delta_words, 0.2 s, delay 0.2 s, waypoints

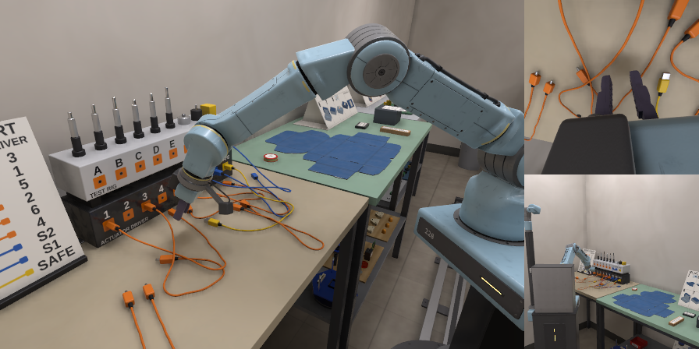R -179 385 641, -41 91 8, 23 2 97, 24. Base. Camera 1325, 0 41 91, 100 -1 0

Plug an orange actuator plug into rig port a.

R right 50 down 10 near 40 ccw 15 tipright 7 B499500500
